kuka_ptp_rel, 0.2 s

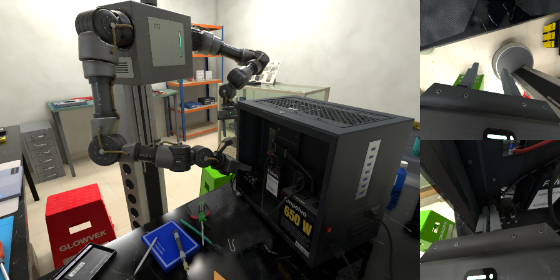R joints 3 15 -32 93 -21 -17 6, 491 -25 909, 61 68 -41, 77 -62 11, 4. L joints 69 37 -112 133 -62 -45 127, 325 192 959, 16 -18 -97, -75 -66 -1, 50. Torso joints 927. Base. Camera 730 -763 1321, -45 82 -36, 88 47 -2

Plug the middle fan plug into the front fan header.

R: PTP_REL {A1 -0.28, A2 0.27, A3 1.52, A4 -3.83, A5 -1.65, A6 9.52, A7 2.13}
R: GRIP(0.0)
L: PTP_REL {A1 0.02, A2 -0.06, A3 -0.02, A4 0.03, A5 -0.06, A6 -0.03, A7 0.11}
